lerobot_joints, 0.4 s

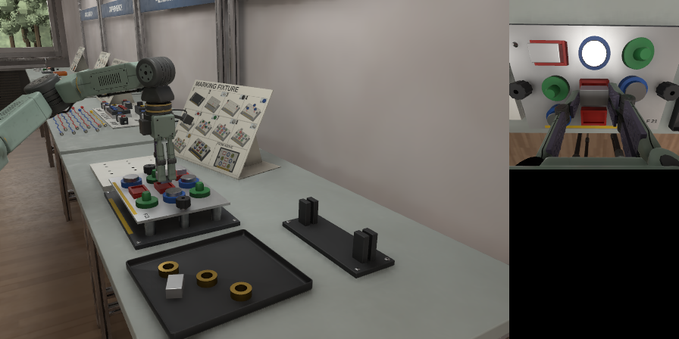R joints -50 105 72 113 69 100 -57, 641 -71 967, 0 0 -100, -17 -99 0, 45. Torso joints 615. Base. Camera 179 -1015 1305, 59 74 -31, 78 -63 0
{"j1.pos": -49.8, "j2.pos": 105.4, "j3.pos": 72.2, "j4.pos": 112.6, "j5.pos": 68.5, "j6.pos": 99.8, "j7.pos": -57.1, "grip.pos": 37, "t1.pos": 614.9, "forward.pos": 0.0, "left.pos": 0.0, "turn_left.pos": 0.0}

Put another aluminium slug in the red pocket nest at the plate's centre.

{"j1.pos": -50.0, "j2.pos": 105.0, "j3.pos": 72.5, "j4.pos": 113.2, "j5.pos": 69.1, "j6.pos": 99.5, "j7.pos": -57.1, "grip.pos": 29, "t1.pos": 615.0, "forward.pos": 0.1, "left.pos": -0.2, "turn_left.pos": 0.0}
